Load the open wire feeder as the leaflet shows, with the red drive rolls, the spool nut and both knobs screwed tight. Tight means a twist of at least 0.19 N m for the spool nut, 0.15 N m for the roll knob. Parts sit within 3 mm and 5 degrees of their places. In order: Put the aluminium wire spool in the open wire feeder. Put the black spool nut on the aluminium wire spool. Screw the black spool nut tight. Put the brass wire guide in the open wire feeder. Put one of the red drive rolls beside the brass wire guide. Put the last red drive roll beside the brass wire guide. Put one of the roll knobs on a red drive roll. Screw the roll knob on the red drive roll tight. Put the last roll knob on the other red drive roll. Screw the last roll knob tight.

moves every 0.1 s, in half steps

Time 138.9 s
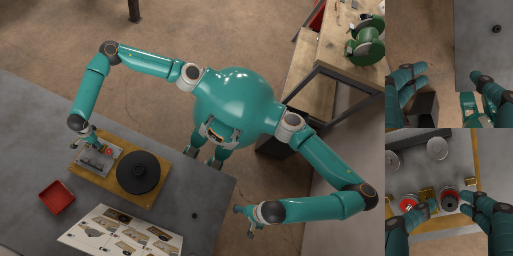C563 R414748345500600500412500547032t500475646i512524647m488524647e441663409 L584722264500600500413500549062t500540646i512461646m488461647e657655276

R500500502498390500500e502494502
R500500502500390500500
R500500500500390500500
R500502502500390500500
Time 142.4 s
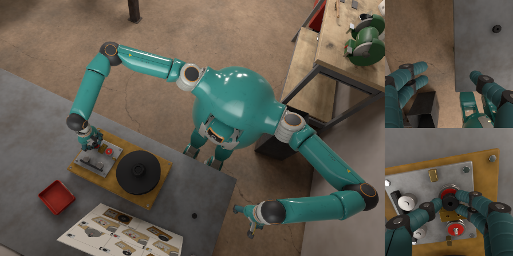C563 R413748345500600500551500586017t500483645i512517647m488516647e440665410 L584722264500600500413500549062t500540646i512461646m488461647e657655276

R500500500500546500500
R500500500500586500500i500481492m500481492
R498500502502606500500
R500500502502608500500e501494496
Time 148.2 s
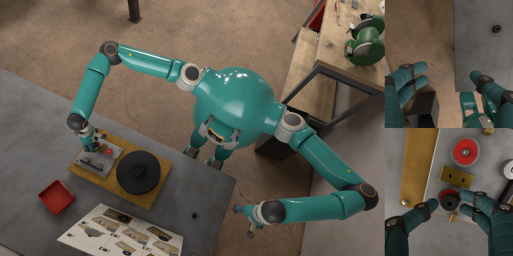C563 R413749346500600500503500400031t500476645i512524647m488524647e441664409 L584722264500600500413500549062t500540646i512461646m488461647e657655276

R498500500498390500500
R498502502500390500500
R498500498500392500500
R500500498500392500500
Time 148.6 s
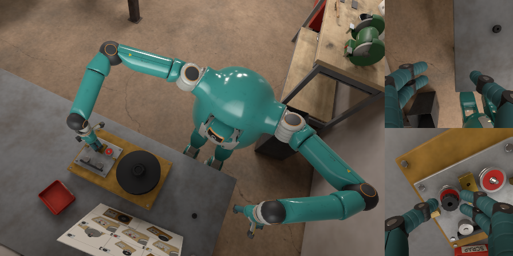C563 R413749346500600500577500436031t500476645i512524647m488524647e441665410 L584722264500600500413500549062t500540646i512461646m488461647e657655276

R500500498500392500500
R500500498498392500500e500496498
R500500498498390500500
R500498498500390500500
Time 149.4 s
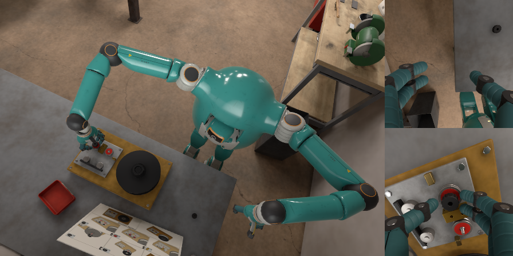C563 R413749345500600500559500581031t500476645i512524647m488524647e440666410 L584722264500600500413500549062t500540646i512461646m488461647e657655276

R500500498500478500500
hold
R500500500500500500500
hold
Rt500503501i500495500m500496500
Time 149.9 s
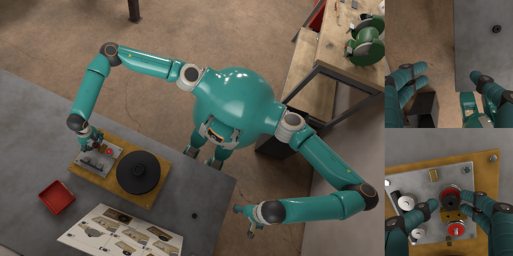C563 R413749345500600500551500586031t500476645i512524647m488524647e440666410 L584722264500600500413500549062t500540646i512461646m488461647e657655276

Rt500504501i500494500m500495500
Rt500504500i500494499m500495500
Rt500506500i500494500m500495500
Rt500506500i500497500m500495500
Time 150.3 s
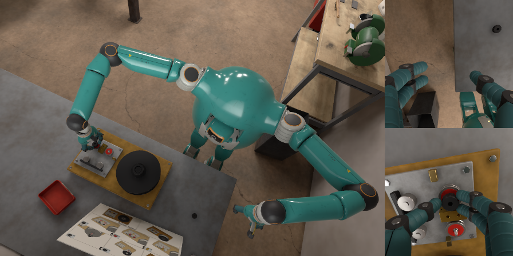C563 R413749345500600500551500586020t500481646i512518647m488518647e440666410 L584722264500600500413500549062t500540646i512461646m488461647e657655276

Rt500505500i500499500m500499500
Rt500505498i500495498m500496499
Rt500514494i500487495m500489496
Rt500522489i500480492m500482492
Rt500523488i500480492m500481492
R500500500500508500500t500523488i500479491m500481492
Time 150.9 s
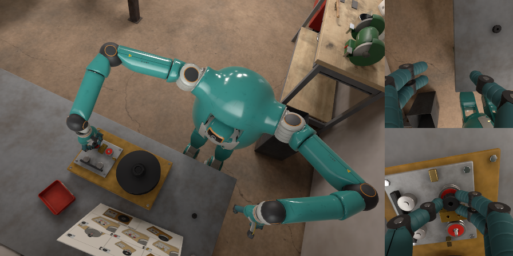C563 R413749345500600500551500586015t500484645i512517647m488516646e440666410 L584722264500600500413500549062t500540646i512461646m488461647e657655276

R500500502500546500500e501492496
R500498502500588500500m500482493
R500498502500606500500i500480492
R500500502500608500500
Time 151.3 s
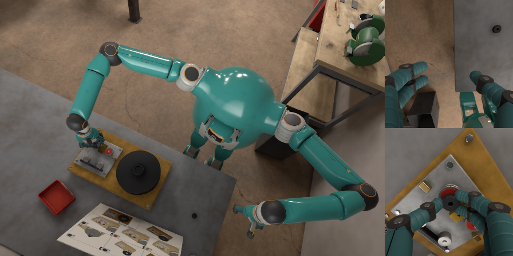C563 R413749345500600500593500537015t500484645i512517646m488515646e440665409 L584722263500600500413500549062t500540646i512461646m488461647e657655276

R500500502502608500500
R502498502502608500500
R502498502500610500500e500494498
R502500502500610500500
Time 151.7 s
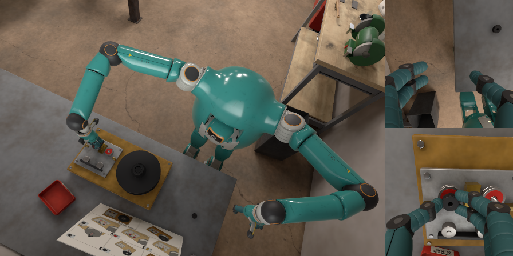C563 R413749346500600500590500456015t500484645i512516646m488515646e440665410 L584721264500600500413500549062t500540646i512461646m488461647e657655276

R502498500500610500500
R502498500502608500500
R502498500502610500500e500496498
R504498499500610500500
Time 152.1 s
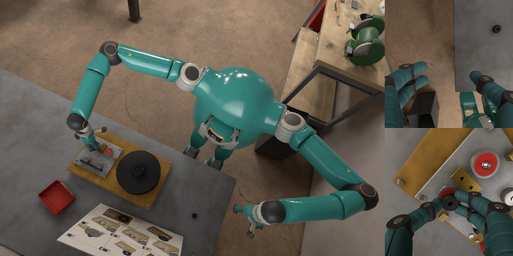C563 R413749346500600500528500404015t500484645i512516646m488515646e441664410 L584722264500600500413500549062t500540646i512461646m488461647e657655276

R504498499500610500500
R502500498500608500500
R502498498500608500500e501492496
R503498496502608500500
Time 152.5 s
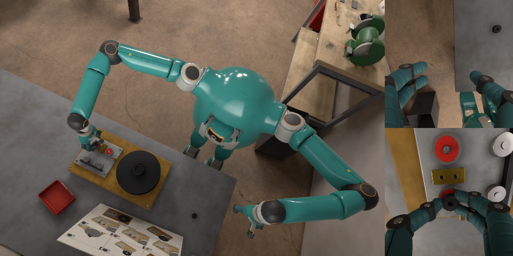C563 R413749346500600500448500415015t500484645i512516646m488515646e441663410 L584722264500600500413500549062t500540646i512461646m488461647e657655276

R503498496502608500500
R501498496500610502500
R501498496500610502500
R501498496500608500500
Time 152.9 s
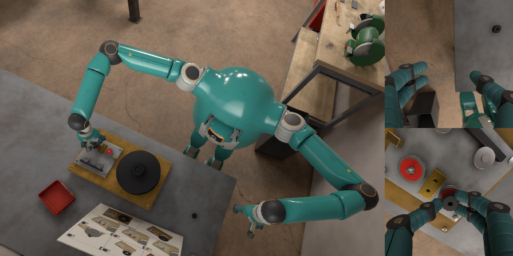C563 R414749346500600500402500481015t500484645i512516646m488515646e441663409 L584721264500600500413500549062t500540646i512461646m488461647e657655276

R499498496500608500500e501492494
R499498496500610500500
R499498496500610500500
R499498496500610500500
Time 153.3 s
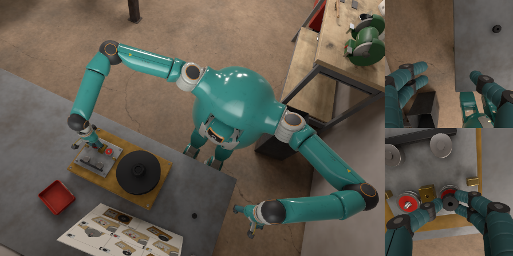C563 R414749345500600500420500560015t500484645i512516646m488515646e441662409 L584722264500600500413500549062t500540646i512461646m488461647e657655276

R496498497502610500500
R496498497502608500500
R496498497500608502500e501494496
R496498499500602502500
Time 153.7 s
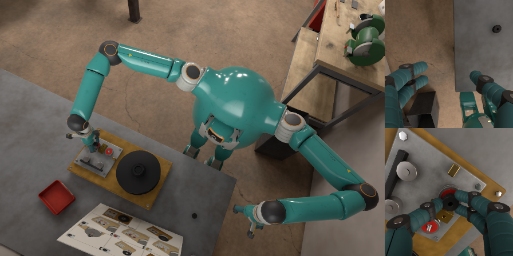C563 R414749345500600500489500599015t500484645i512516646m488515646e441662408 L584721264500600500413500549062t500540646i512461646m488461647e657655276

R498498500500564500500
R498498500500522500500
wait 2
Rt500518492i500485494m500487495
Rt500506498i500495499m500495499
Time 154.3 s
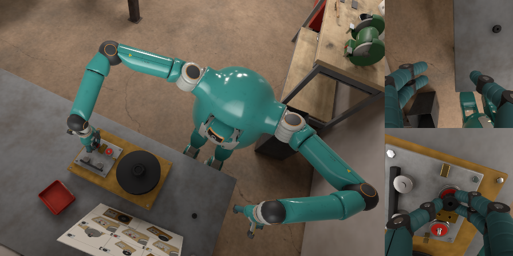C563 R414749345500600500508500600017t500483645i512517647m488516647e441662408 L584722264500600500413500549062t500540646i512461646m488461647e657655276

Rt500499500i500501500m500501500
Rt500498500i500502500m500502500
Rt500497499i500503499m500503499
Rt500496499i500504499m500503499
Rt500494500i500505500m500506500
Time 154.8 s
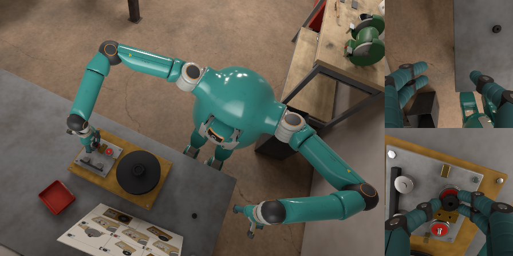C563 R413749345500600500508500600025t500479645i512521646m488520646e441662408 L584722264500600500413500549062t500540646i512461646m488461647e657655276

hold
R500502500500492500500m500503500
R502502500500454500500m500501500
R502500500500412500500
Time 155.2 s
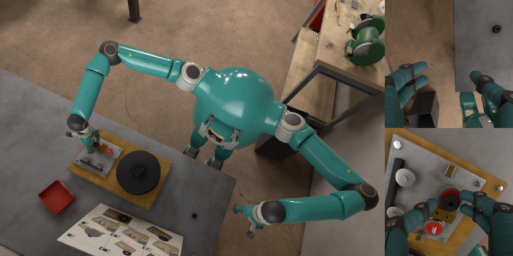C563 R413749345500600500484500599031t500475645i512524647m488524646e441662408 L584722264500600500413500549062t500540646i512461646m488461647e657655276

R502500502500396500500
R502500502500392500500e500498500
R502500500500390500500
R502500500498390498500
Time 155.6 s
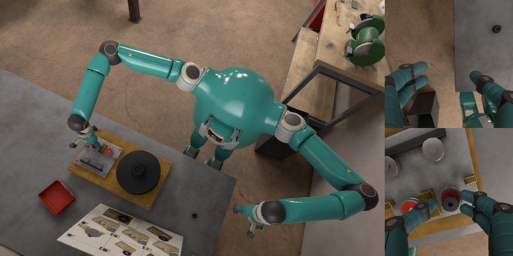C563 R414749345500600500416500555032t500475645i512524647m488524646e441662408 L584722264500600500413500549062t500540646i512461646m488461647e657655276

R502500502500390498500
R500500502500390500500
R500500502498390500500e500498500
R500500502498390500500
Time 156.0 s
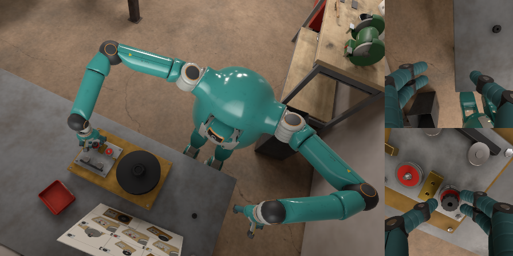C563 R414749346500600500403500474032t500475645i512524647m488524646e441663409 L584721264500600500413500549062t500540646i512461646m488461647e657655276

R500500500498392500500
R500502502500390500500
R498500502500390500500
R498500500500390500500e500498498
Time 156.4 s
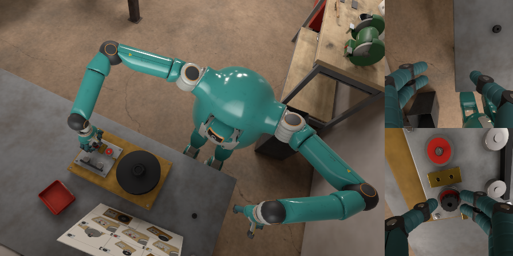C563 R414749346500600500454500411032t500475645i512524647m488524646e441664410 L584722264500600500413500549062t500540646i512461646m488461647e657655276

R498500500500392500500
R500498500500390500500
R500500500500390500500
R498500500498398500500
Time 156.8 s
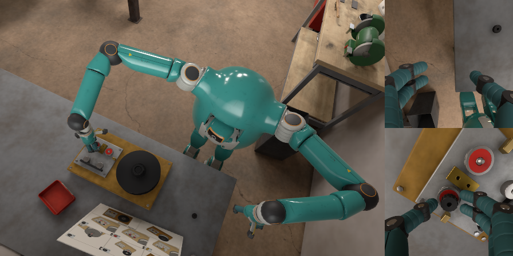C563 R413749346500600500535500406032t500475645i512524647m488524646e441664410 L584722264500600500413500549062t500540646i512461646m488461647e657655276

R498500500500438500500
R500500500500480500500
R500500500500496500500
hold
hold
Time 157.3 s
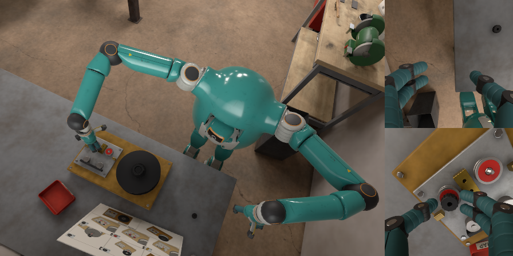C563 R413749346500600500552500414032t500475645i512524647m488524646e441665410 L584722264500600500413500549062t500540646i512461646m488461647e657655276

Rt500503500i500496500m500496500
Rt500504500i500495500
Rt500504500i500495500m500495500
Rt500504500i500495500m500495500
Rt500504500i500495500m500495500
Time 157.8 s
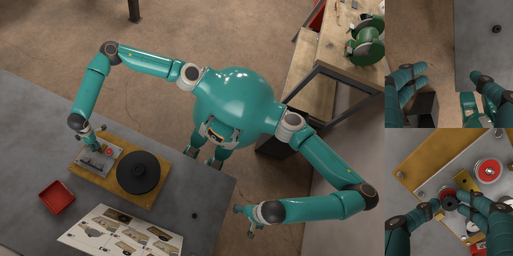C563 R413749346500600500551500414022t500480645i512518647m488519646e441665410 L584722264500600500413500549062t500540646i512461646m488461647e657655276

Rt500504500i500495500m500495500
Rt500500501i500499500m500499500
Rt500509497i500493497m500494498
Rt500518492i500486494m500487495
Rt500524488i500481492m500482492
R500500500500508500500t500522489
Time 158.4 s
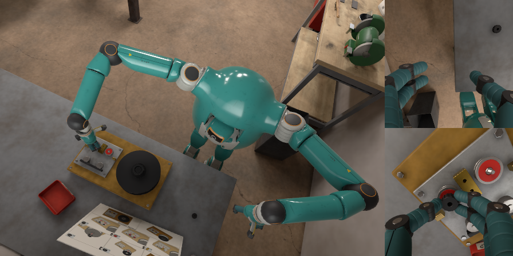C563 R413749346500600500551500414015t500483645i512515646m488515646e441665410 L584722264500600500413500549062t500540646i512461646m488461647e657655276

R502500500500544500500t500523489i500481492m500482492e501492496
R502500500500582500500m500482493
R502498500500598500500
R502498500500600500500
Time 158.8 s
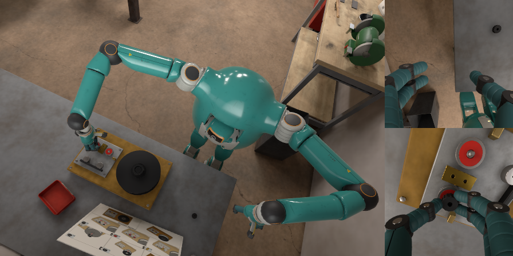C563 R413749346500600500493500400015t500483645i512515646m488515646e441664410 L584722264500600500413500549062t500540646i512461646m488461647e657655276

R502500498500602500500
R502500498500602500500
R502500498500602500500
R502500498502602500500e501492494
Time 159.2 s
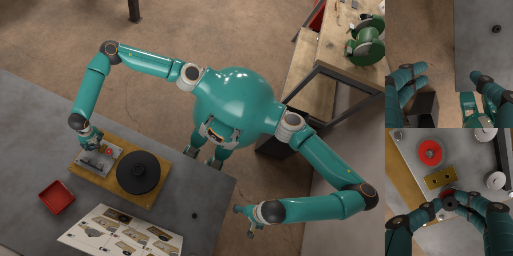C563 R414749346500600500432499427015t500483645i512515646m488515646e441664410 L584722264500600500413500549062t500540646i512461646m488461647e657655276

R502498498502604498500
R502498498500600500500
R500500498500592500500
R500498498500584500500
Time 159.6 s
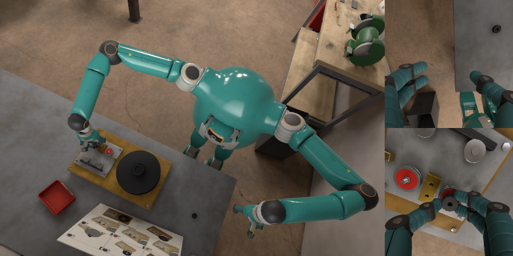C563 R414749346500600500400500501015t500483645i512515646m488515646e441663409 L584721264500600500413500549062t500540646i512461646m488461647e657655276

R500498498500580500500
R500500498500580500500
R500500500502578500500i500483493m500480491e501494494
R502500502502578500500i500486494m500478491
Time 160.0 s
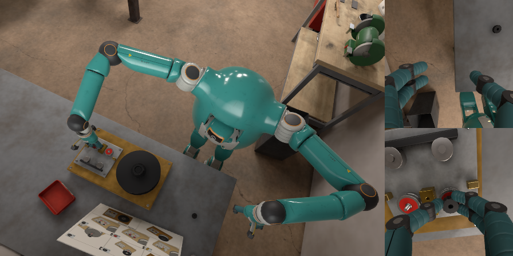C563 R413749344499600499417500556013t500485644i512511645m488519647e441663408 L584721263500600500413500549062t500540646i512461646m488461647e657655276

R501500504502580500500
R503500507502574498500t500520490i500490495m500474489
R505500507500548498500i500492496
Ri500494497m500472488
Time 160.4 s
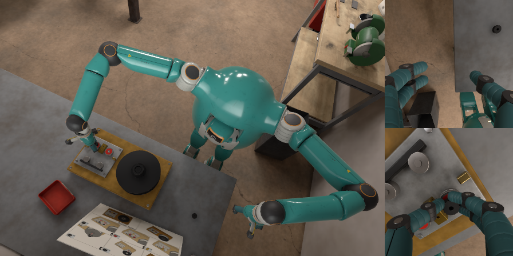C563 R412749344499600499448500586011t500485644i512506644m488520647e441663408 L583722263500600500413500549062t500540646i512461646m488461647e657655276

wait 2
Rt500511496i500498499m500485495
Rt500499500i500500499m500499500
Rt500498500i500501500m500501500
R509500508t500498500i500502500m500502500
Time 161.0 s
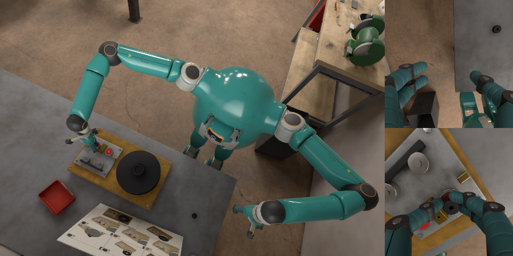C563 R413749344500600499449501586015t500483644i512508645m488522648e441663408 L583722263500600500413500549062t500540646i512461646m488461647e657655276

Rt500497500i500503500m500503500
Rt500492500i500513500m500507499
Rt500490501i500518501m500505499
Rt500494501i500518501m500501499
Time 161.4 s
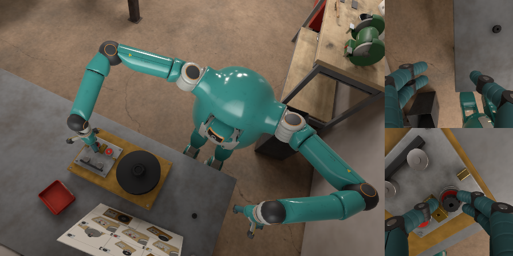C563 R414749345500600499449500586033t500475645i512522646m488528647e441663408 L584722264500600500413500549062t500540646i512461646m488461647e657655276

Rt500497501i500512501
Ri500502501
Ri500498501
hold
Ri500498500
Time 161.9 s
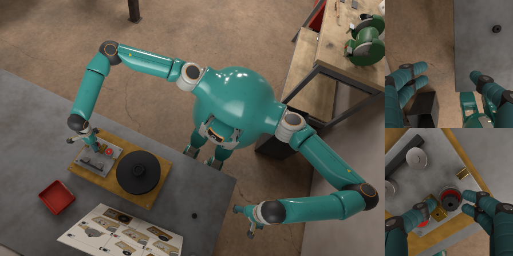C563 R414749345500600500449500586036t500473646i512527647m488527647e441663408 L584722264500600500413500549062t500540646i512461646m488461647e657655276

hold
hold
R500480500 L484508501500476500500t500492500i500508500m500508500
R507458497 L467520502500450500500t500497500i500502500m500502500
R528448489500490500500 L449530503500440500500t500489498i500509499m500509499
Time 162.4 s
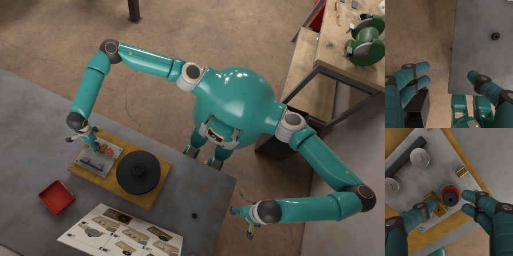C563 R414745345500600500449500586036t500473646i512527647m488526647e441661410 L580724264500600500405500532054t500536646i512465647m488465647e653655274

R554448479500478500500 L436536505500442500500t500495500i500505500m500505500
R574454470500472500500 L426544507500442500500t500495500i500505500m500505500
R587462465502468500500e502482488 L417548508500442502500i500501500
R594470464502466500500e502482478 L415548507500442502500t500489498i500508499m500508499
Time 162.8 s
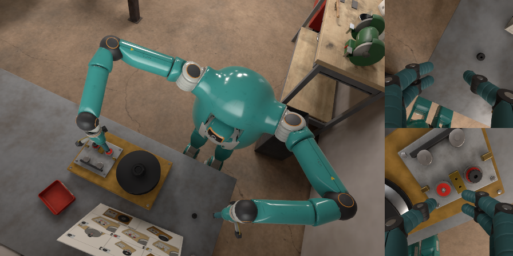C563 R430734339499600500433500574036t500473646i512526647m488526647e442658410 L564733265500600500401500488043t500530645i512470646m488470646e637660269

R598472463500466498500 L413548507500440502500t500499500i500502500m500502500e411520486
R596472464500466498500 L416548505500442502500e412520493
R596472464500466498500 L415548507500442502500t500505501
R596472462500466498500 L415550507502442502500
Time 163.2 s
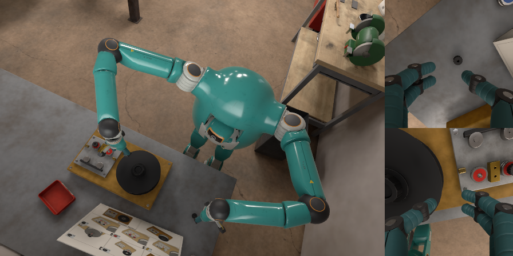C563 R451728330500600500416500554036t500473646i512526647m488526647e442655402 L545744267500600500416500446038t500528645i512472646m488473646e617665267

R594474464500466498500 L420550506500442500500
R585478466500466500500 L432548504500440500500m500499500
R572482474500466500500e511484451 L448542505500442502500
R554484479500466498500 L471536503500442502500
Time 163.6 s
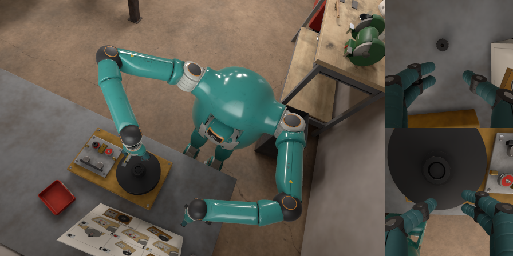C563 R470723323499600500404499529036t500473646i512526647m488526647e444652391 L530755268501600501448501414040t500529645i512472646m488472646e600673269

R535488486500470498500 L490528500500446502500
R517496493500482498500 L498518500500466502500
hold
hold
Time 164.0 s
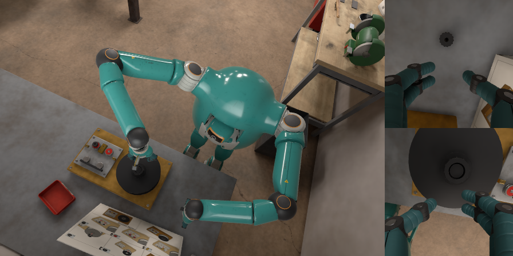C563 R475722321500600500401500515036t500473646i512526647m488526647e445652387 L529758268500600500472500404040t500529645i512472646m488472646e599675270

hold
L500500500
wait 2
R498502500
hold
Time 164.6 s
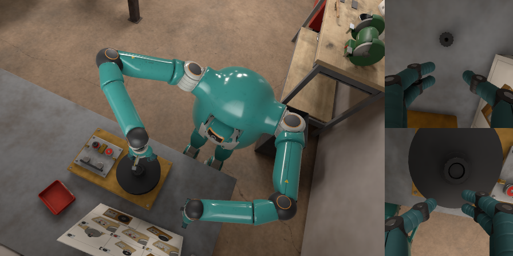C563 R475722321500600500401500515036t500473646i512526647m488526647e445652388 L529758268500600500472500404040t500529645i512472646m488472646e599675270

R500500500
hold
L502500500
L513504498t500496499i500502500m500503500
L525508494t500498500m500502500
